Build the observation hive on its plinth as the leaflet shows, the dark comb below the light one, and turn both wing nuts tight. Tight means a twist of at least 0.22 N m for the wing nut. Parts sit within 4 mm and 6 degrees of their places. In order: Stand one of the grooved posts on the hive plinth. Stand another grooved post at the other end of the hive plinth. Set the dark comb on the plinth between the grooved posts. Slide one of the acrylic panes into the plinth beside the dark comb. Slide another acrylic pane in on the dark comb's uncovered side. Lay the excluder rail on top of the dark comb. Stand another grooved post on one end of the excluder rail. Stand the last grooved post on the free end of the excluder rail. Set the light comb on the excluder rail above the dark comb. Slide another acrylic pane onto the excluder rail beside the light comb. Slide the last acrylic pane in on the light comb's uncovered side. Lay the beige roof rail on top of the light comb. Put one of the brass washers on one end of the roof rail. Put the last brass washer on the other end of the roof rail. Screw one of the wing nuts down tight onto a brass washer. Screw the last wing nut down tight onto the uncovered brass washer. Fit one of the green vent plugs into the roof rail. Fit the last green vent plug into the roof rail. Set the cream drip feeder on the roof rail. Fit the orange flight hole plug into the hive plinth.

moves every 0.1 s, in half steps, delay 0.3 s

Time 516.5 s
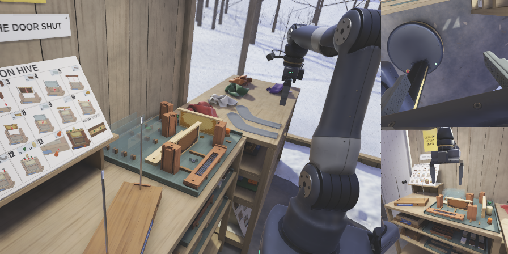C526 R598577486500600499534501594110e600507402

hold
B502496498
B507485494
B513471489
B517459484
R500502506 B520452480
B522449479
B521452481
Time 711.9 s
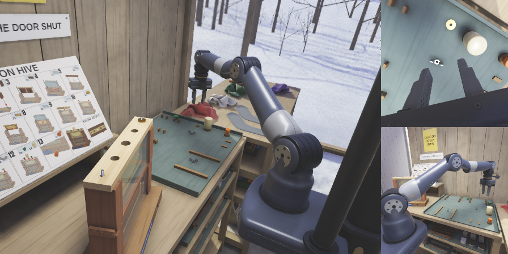C526 R524623574500600498594500534040e560557498

R502546505
R502522501
hold
hold
hold
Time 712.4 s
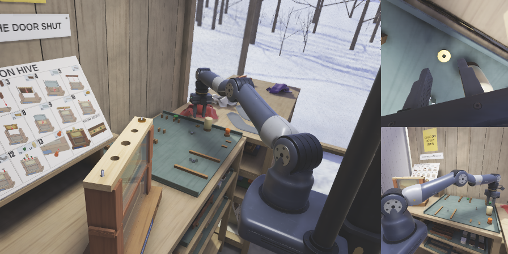C526 R527645583500600499594500533040e560576506

hold
R499498497
R498498495
hold
R501496496
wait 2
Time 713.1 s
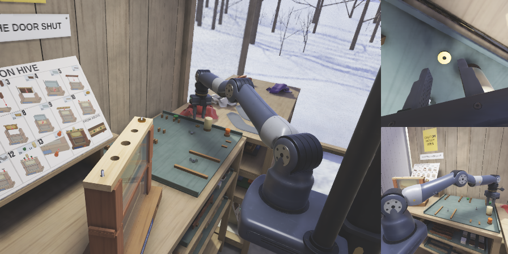C526 R527646582500600499594500533040e560576506

R501512498
R501530498
R501546498
R502550501
R503538499
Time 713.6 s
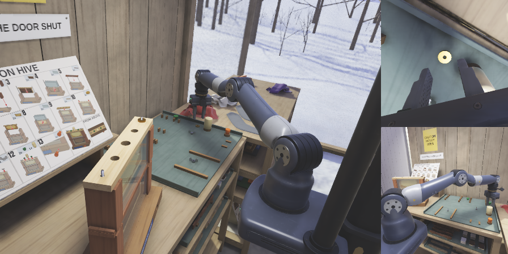C526 R527647582500600499594500533040e560576505

R501522498
R501508498
hold
hold
R501498498500502500460
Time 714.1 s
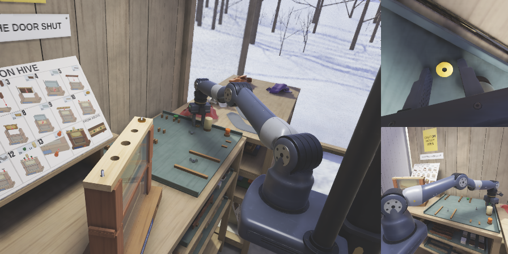C526 R527658582500600499594500533040e560582506

hold
R501498498500500500500
hold
hold
hold
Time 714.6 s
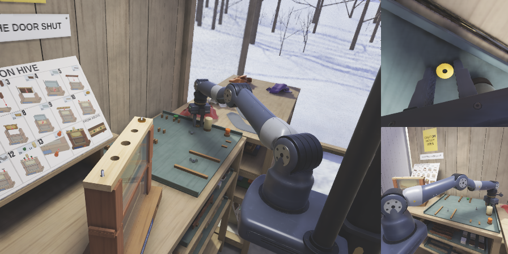C526 R527658582500600499595500532025e560582507

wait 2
R501480498
R501456496
R501424496500498500500
R500398494
R498382482500498500500
R493380470500496500500
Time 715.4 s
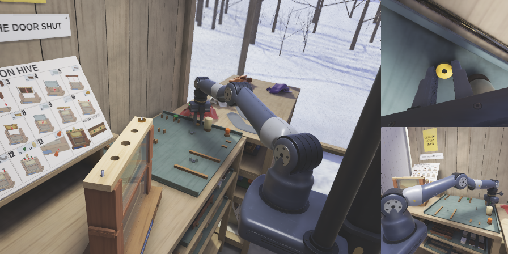C526 R527654582500600499595500533023e560580506

R489380452500496500500
R486388436500496500500
R480400419500496500500
R477416407498496499500
R473430395498496499500
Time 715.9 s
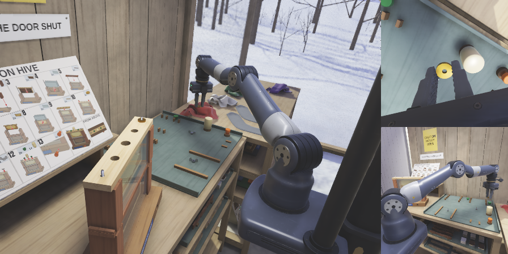C526 R525624577500600500594500535023e560560500

R471444388500496500500
R471452382500496500500
R472458380498496499500
R469460381497496501500
R468460381497494501500
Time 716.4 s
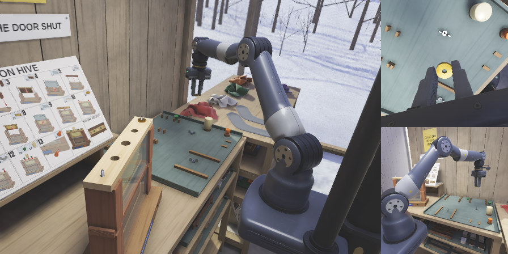C526 R518602551500600500592500539023e562532479

R469462383
R469462381500496500500
R471462382500496500500
R470462379498496499500
R468464381498496499500
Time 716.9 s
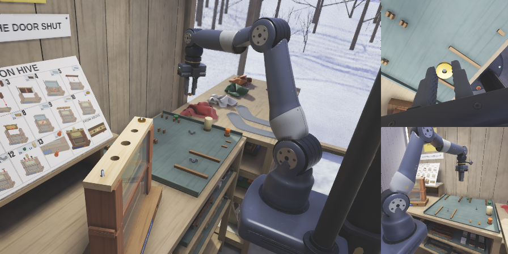C526 R510591518500600500590500543023e566517456

R468466381498494499500
R468470379497494501500
R468472381499496502500
R468474381500496500500
R468476379498494499500
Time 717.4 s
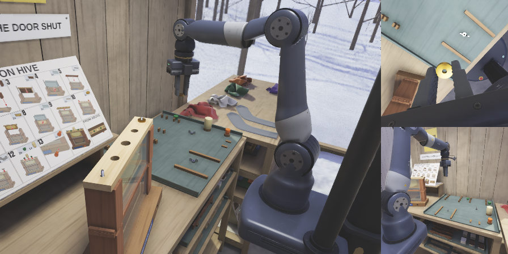C526 R501581485501600500588499547023e571510439

R466478378
R466482378497496501500
R466486378497494501500
R468486381498494499500
R466486378498494499500
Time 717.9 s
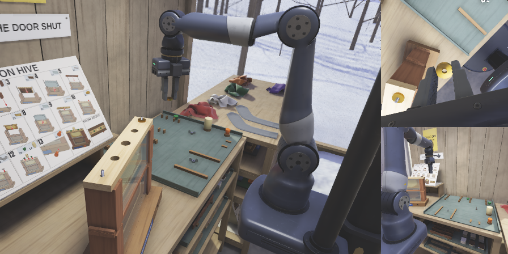C526 R492575452501600501586499551023e573508430

R464488377499494502500
R466488378499496502500
R467488376498496499500
R466488378498494499500
R466488378497494501500
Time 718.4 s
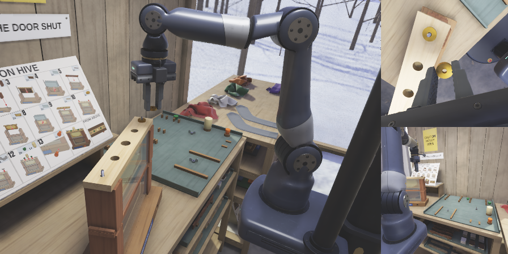C526 R483571418501600501583499556023e567510422

R468490379497494501500
R468490379500494500500
R470492386500496500500
R475496400497496501500
R483500428497496501500
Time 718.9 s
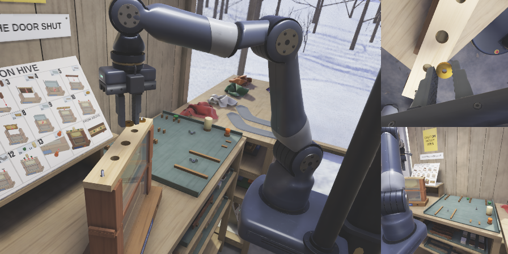C526 R474568384501600500580499560023e554517410

R490506456
R496516482
R499524496
R501516503
hold
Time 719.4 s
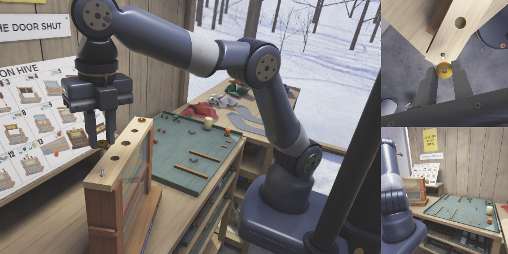C526 R468568360501600500578499562023e541528397

hold
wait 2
R503500503
R504500506
hold
hold
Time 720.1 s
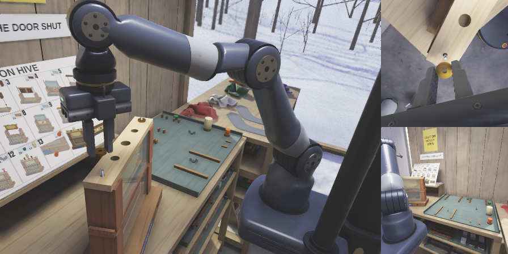C526 R467571359501600500578499562023e541528397

hold
R503508499
R504518499
R504528501
R503532503
R501530503
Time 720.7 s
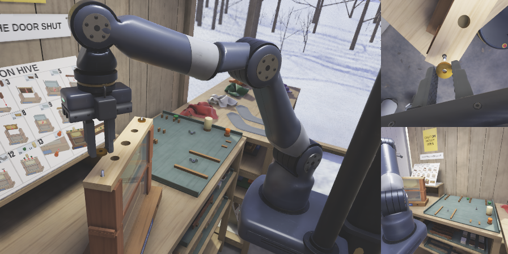C526 R467572360501600500578499562023e542528397

R502522501
R502514501
R502508501
R502508501
R502508501
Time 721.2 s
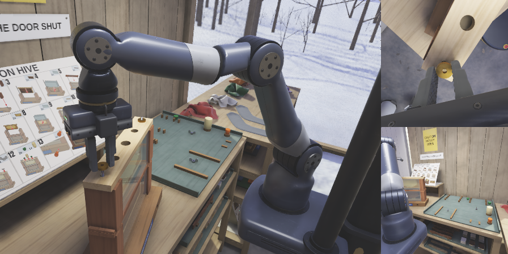C526 R468580360501600500578499562023e543526398

hold
hold
R503498503
hold
hold
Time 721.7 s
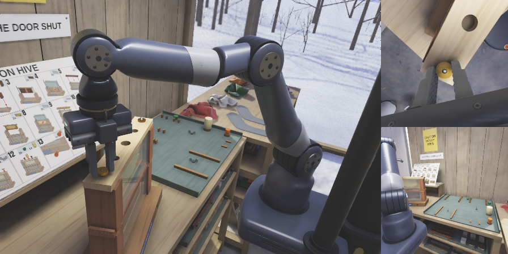C526 R468583360501600500578499562023e543526398

R502504501
R501510503
R501510503
R501508503
R501506503
R501502503500500500513
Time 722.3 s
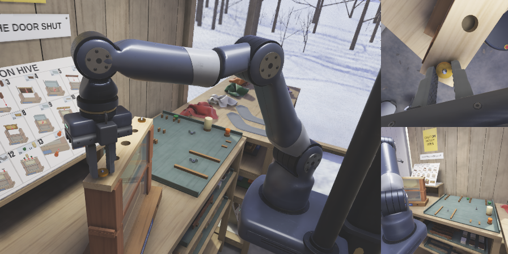C526 R468584360501600500578499562023e543526398

hold
hold
R504500501
hold
hold
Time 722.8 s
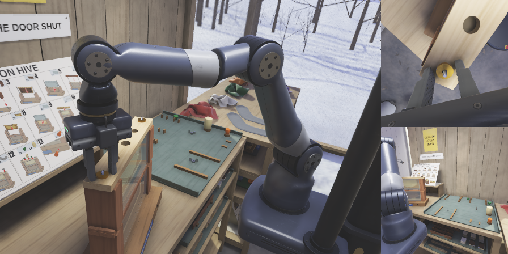C526 R467585360501600500578499562036e543526398

R502482501
R504464501
R503458503
R506464508500502500500
R517478529500506500500
R530490553500508500516
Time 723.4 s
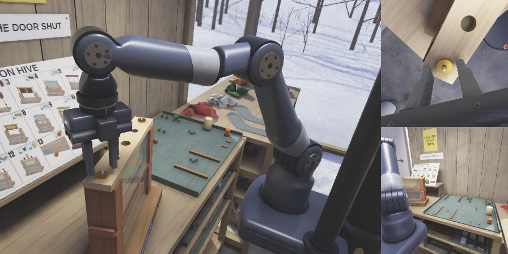C526 R468580360501600500578499562036e543526398

R546496582500512500500
R557502603500516500500
R564504613500518500500
R564506615500518500500
R562508613500518500500
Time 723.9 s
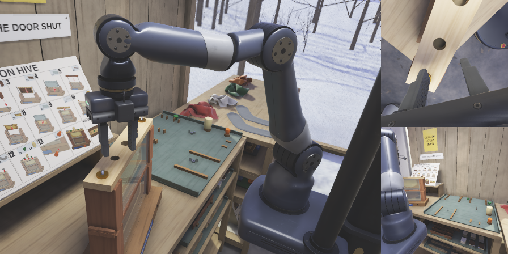C526 R475577374501600500583499556052e551519405

R564508613502516501500
R564508615503516499500
R563508617501518498500
R560510614500518500500
R560512619502518501500
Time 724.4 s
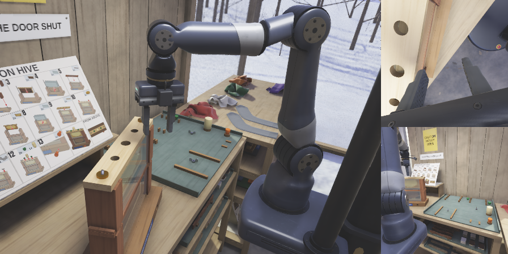C526 R492579405500600500591500541052e573509419

R556518619503518499500
R549522621503518499500
R543528621503516499500
R537534623501516498500
R528540620500516500500
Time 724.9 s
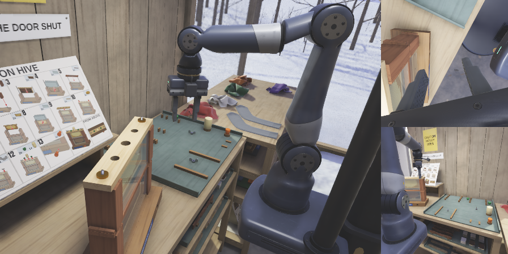C526 R508583436501600499597500525052e589506424

R523546622502516501500
R517550622503516499500
R511554620503516499500
R505560620502516501500
R503562620502514501500
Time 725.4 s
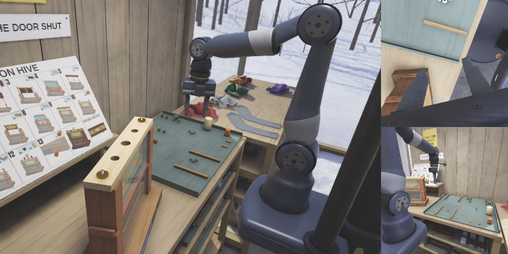C526 R517594469500600499600500510052e586506428

R501562619503514499500
R502562617503516499500
R501562619502516501500
R502562617502514501500
R500562616502514501500
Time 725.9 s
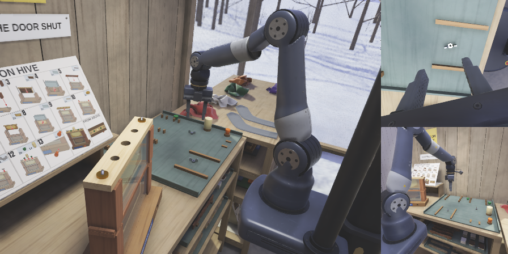C526 R519611501501600499600499495052e572511446

R500564616502514501500
R502566617502514501500
R503564613502514501500
R501564606502514501500
R499562593502514501500
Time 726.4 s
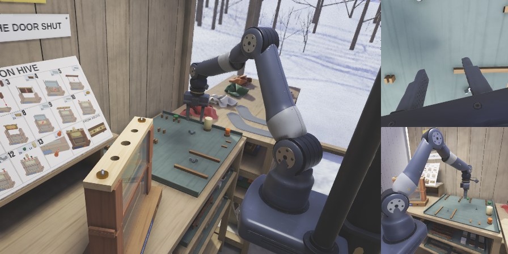C526 R519628532500600499598499481052e562526470

R500550566502510501500
R501538540502506501500
R498518518
hold
hold
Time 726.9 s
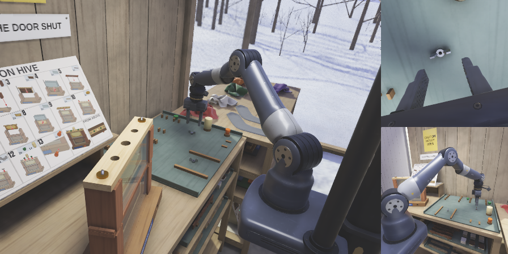C526 R520644556500600499595499470052e558546490

R501500498
R501500498
hold
R499498496
hold
hold
